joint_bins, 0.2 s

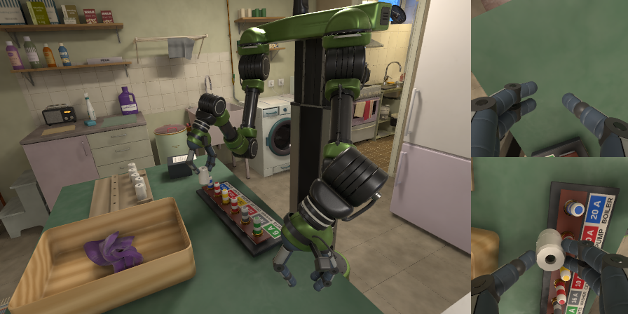R joints -25 18 125 -15 -104 -166, 511 -54 155, 1 0 -100, -100 -4 -1, 28, tips 0 -23 145, 12 22 146, -12 22 146. L joints 33 34 89 39 -104 125, 598 471 113, 0 0 -100, 77 -63 0, 30, tips 0 24 145, 12 -23 147, -12 -23 147. Torso joints 593. Base. Camera 902 685 529, -55 -74 -38, -78 62 -7

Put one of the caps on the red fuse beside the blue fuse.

118 123 135 124 125 130 27 128 128 128 128 128 128 128 128 128 128 128 128 128 128 128 61 128 128 128 128 128 128 128 128 128 128 128 128 128
